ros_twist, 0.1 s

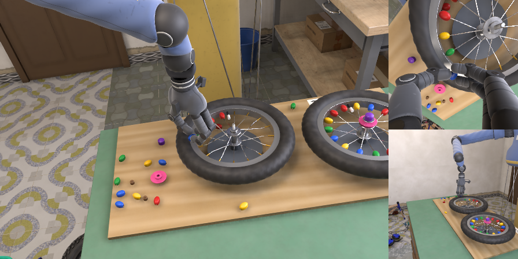R 641 -231 116, 0 2 -100, 78 62 1, 3, tips 0 -15 159, 15 5 158, -15 15 161. Camera 1359 -313 789, -74 9 -67, 22 97 -11

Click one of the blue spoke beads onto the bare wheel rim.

twist: {linear: {x: 0.018, y: 0.043, z: -0.013}, angular: {x: 0.01, y: 0.00, z: -0.52}}
gripper: {position: 0.000}
thumb: {thumb_x: 0.000, thumb_y: 0.000, thumb_z: 0.000}
index: {index_x: 0.000, index_y: 0.000, index_z: 0.000}
middle: {middle_x: 0.000, middle_y: 0.000, middle_z: 0.000}
